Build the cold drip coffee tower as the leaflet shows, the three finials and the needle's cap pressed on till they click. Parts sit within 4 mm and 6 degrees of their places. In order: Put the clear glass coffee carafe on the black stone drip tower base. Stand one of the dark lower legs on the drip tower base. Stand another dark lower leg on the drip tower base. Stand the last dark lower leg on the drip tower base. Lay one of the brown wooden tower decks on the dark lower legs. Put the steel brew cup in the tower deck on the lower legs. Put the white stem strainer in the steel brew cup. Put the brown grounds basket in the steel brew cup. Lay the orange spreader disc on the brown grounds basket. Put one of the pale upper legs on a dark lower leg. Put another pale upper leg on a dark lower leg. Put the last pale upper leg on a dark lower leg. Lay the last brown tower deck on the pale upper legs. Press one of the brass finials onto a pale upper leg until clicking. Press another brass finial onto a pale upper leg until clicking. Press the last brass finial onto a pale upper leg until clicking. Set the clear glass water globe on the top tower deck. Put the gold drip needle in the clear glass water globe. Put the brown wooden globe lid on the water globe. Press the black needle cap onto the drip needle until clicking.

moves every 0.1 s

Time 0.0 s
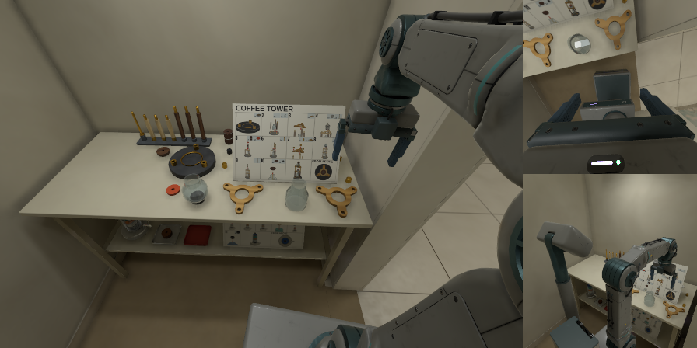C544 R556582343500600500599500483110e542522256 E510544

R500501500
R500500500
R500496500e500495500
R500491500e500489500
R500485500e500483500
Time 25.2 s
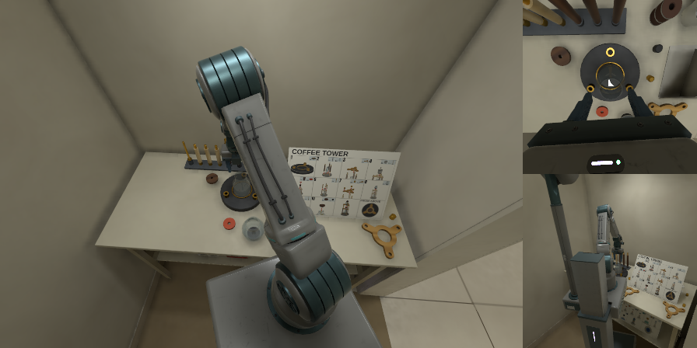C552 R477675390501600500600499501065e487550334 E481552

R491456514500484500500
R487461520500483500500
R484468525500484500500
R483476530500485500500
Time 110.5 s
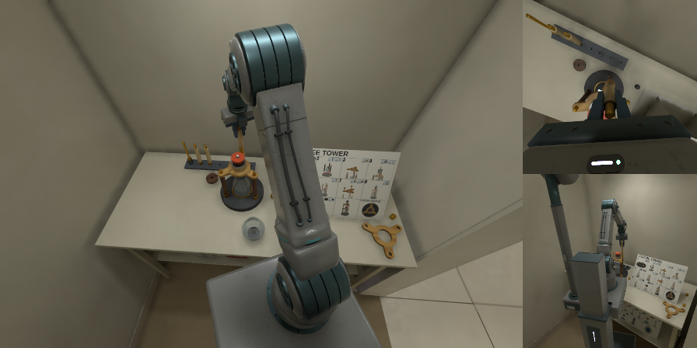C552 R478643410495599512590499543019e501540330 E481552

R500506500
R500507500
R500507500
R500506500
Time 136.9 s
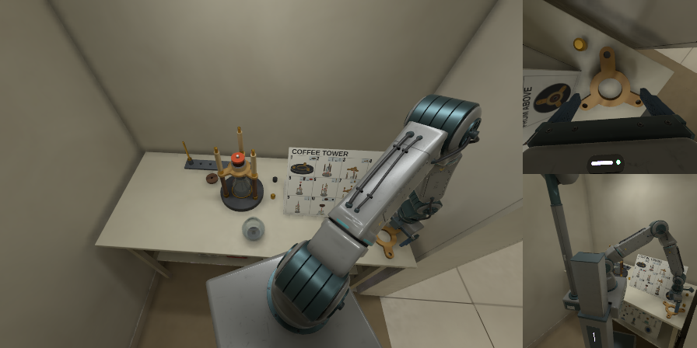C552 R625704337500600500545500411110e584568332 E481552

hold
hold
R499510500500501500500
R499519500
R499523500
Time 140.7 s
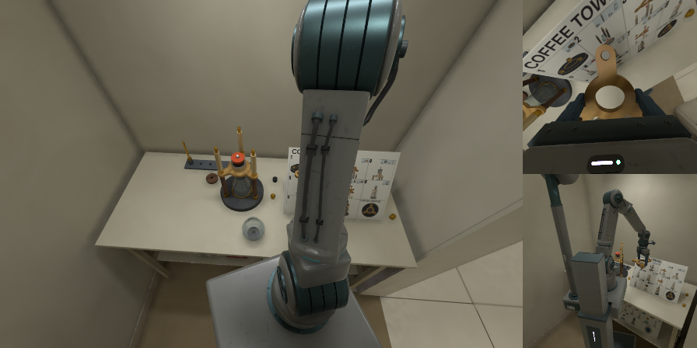C552 R548647365500600500585500447091e521526311 E481552

R453473515500488500500
R454473515499489500500
R454474515499489501500
R453476515500489501500
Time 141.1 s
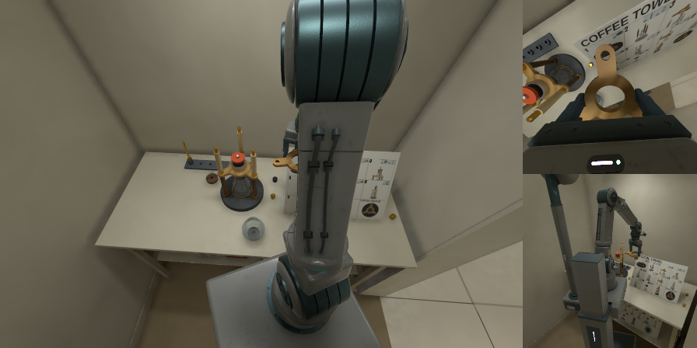C552 R529635371500600499592499462091e517524303 E481552

R452477516500489500500
R451479517500489500500
R450483518500490500500
R449487519500490501500
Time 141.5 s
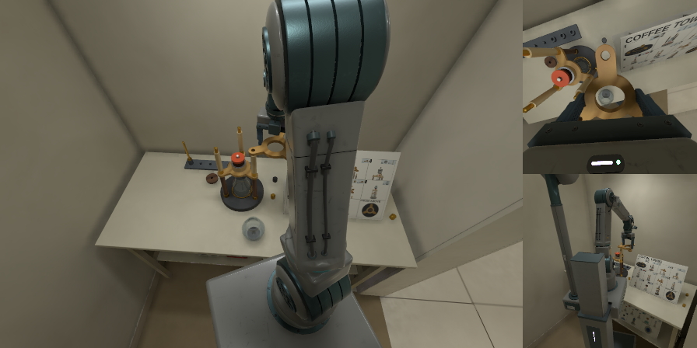C552 R508627378501600499597499476091e513524302 E481552

R448490520500490501500
R449495521500491500500
R450499521500492500500
R455502518500493501500
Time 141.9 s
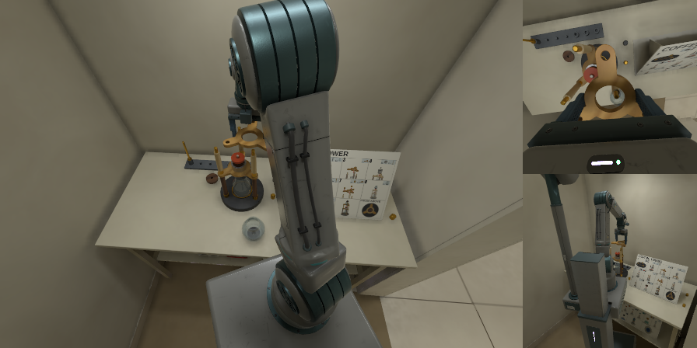C552 R487624387501600499599499489091e505527309 E481552

R463505515501495501500
R474509511
R484511507
R493508503500500500500
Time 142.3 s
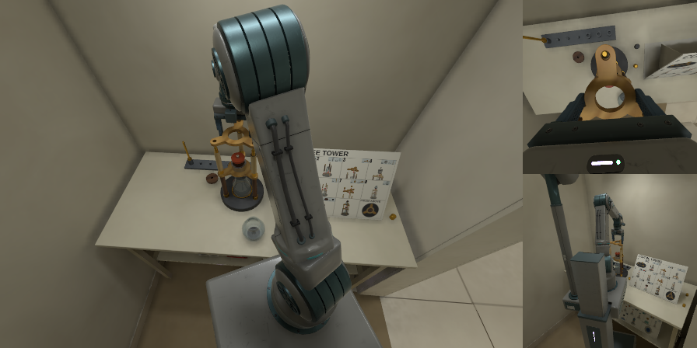C552 R478628391501600500600499492091e499531314 E481552

R498503501
hold
hold
hold
R501503500
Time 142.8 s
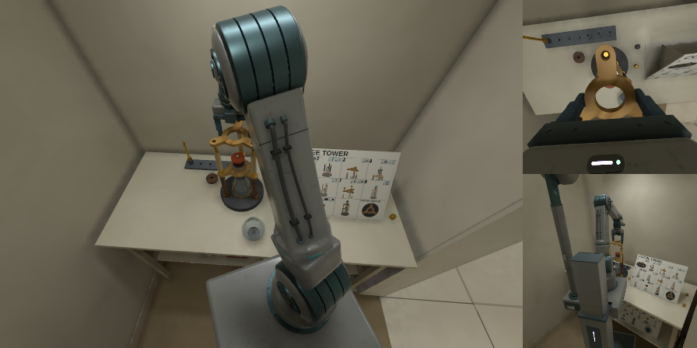C552 R477628391501600500600499492091e499532315 E481552

R501505500
R500507500
R500507500
R500507499
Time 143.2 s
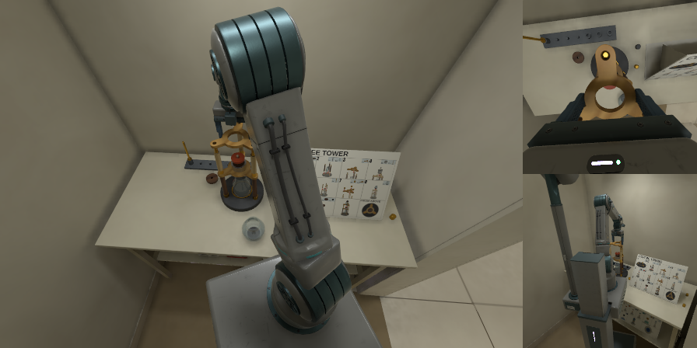C552 R477630391501600500600499492091e498532316 E481552

R500506499
R500506500
R500506500
R500507500
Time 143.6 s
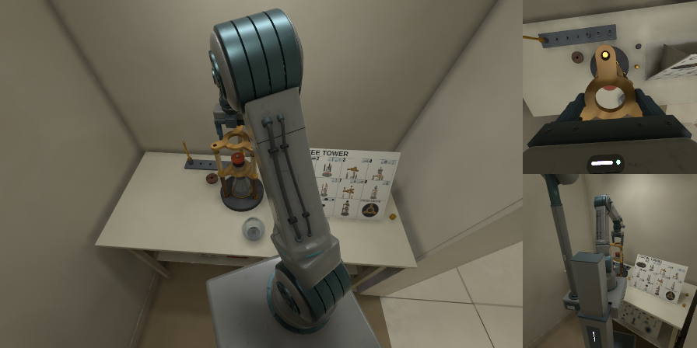C552 R477632391501600500600499492091e498533316 E481552

R500507500
R501507500
R501507500
R500506500
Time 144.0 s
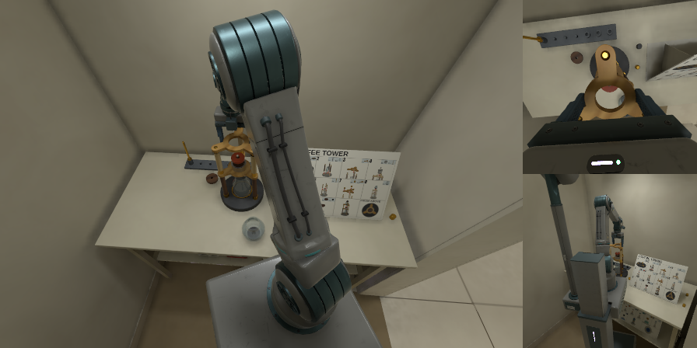C552 R477635391501600500600499492091e497533317 E481552

R500506500
R500507500
R501507500
R500507500
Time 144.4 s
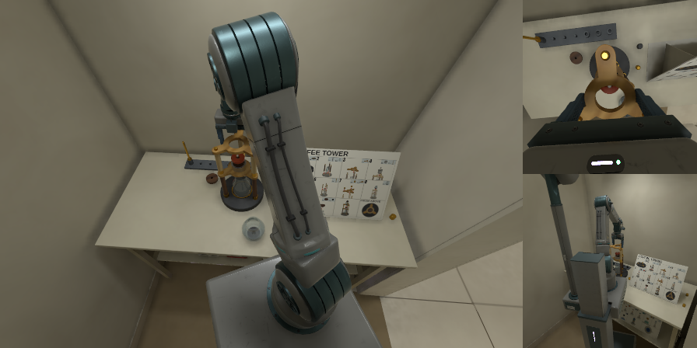C552 R477637391501600500600499492091e497534318 E481552

R500506500
hold
R501501500
hold
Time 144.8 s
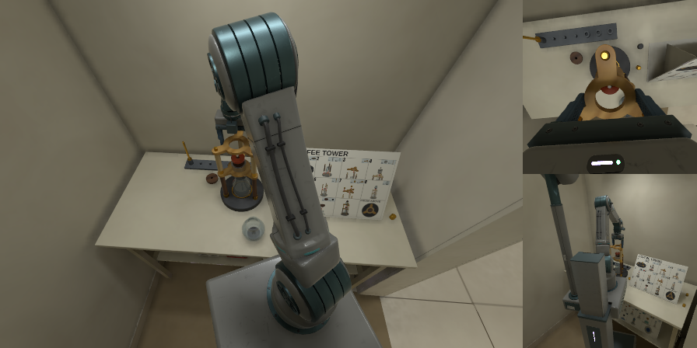C552 R477638391500600500600500492091e497534319 E481552

hold
R500501500
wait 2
R500501500501500500515
hold
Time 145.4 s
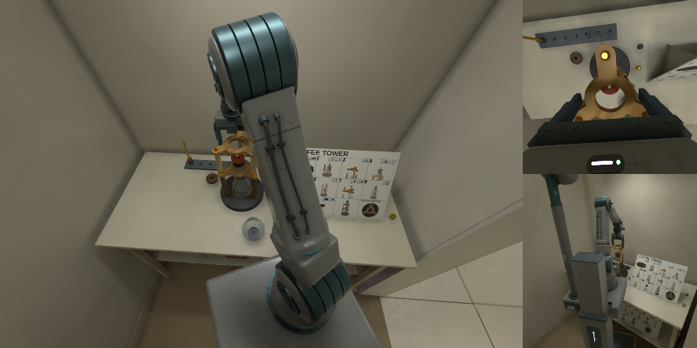C552 R477638391500600500600500492106e497534318 E481552

hold
hold
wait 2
R503491500499501500500
R507481500499502500500
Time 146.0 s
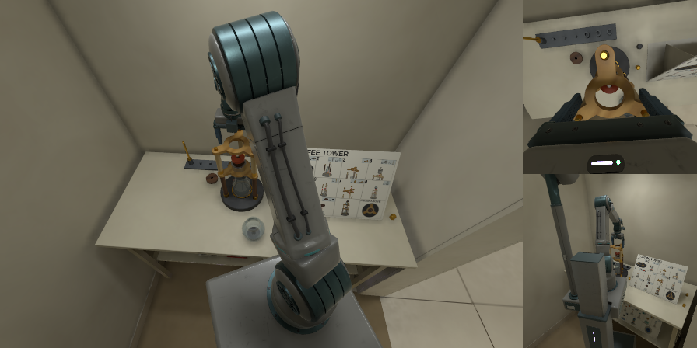C552 R478635391501600500600499491106e497534318 E481552

R516475501500504500500
R525477502500506500500
R538479505501509500500
R549483506501512500500
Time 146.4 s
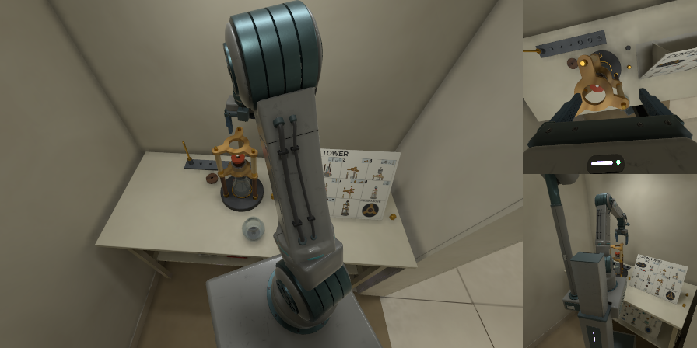C552 R490626392501600501598500481106e502530314 E481552

R556487505501513500500
R557492504501514500500
R557497503501515499500
R558499502502515499500
